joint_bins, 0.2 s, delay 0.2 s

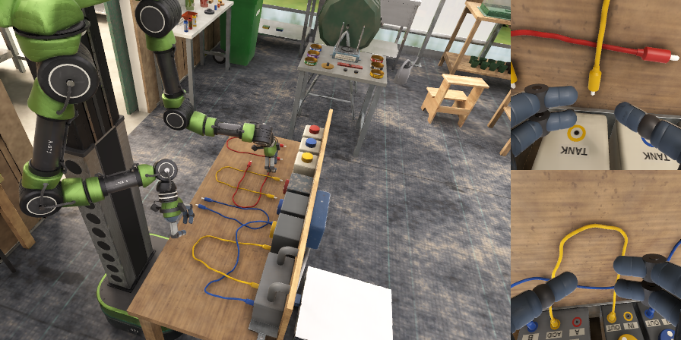R joints -42 -31 122 -39 -98 -49, 300 -140 940, 34 12 -94, -11 99 8, 30, tips 0 -24 130, 12 23 131, -12 23 131. L joints 7 0 90 -40 -74 -86, 515 336 894, 26 0 -97, 1 100 0, 31, tips 0 25 129, 12 -23 130, -12 -23 130. Torso joints 784. Base. Camera 654 -804 1895, -14 73 -67, 96 26 8

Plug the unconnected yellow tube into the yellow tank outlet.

128 128 128 128 128 128 61 128 128 128 128 128 128 128 128 128 127 136 104 124 142 138 62 128 128 128 128 128 128 128 128 128 128 128 128 128
